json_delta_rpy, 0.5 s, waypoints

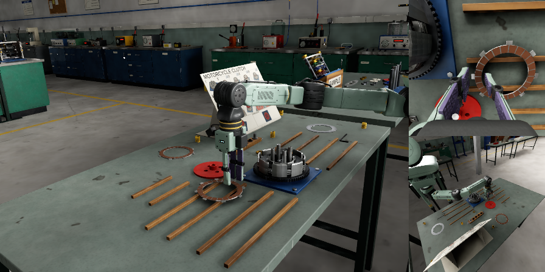R 448 632 30, -1 0 -100, -23 97 0, 33. Base. Camera -267 1243 468, 77 -56 -31, -60 -80 -4

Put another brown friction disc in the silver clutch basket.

{"arm": {"position": {"x": 0.1, "y": 0.2, "z": -4.9}, "grip": 0.11}, "base": {"forward": 0.0, "left": 0.1, "turn_left": 0.0}}
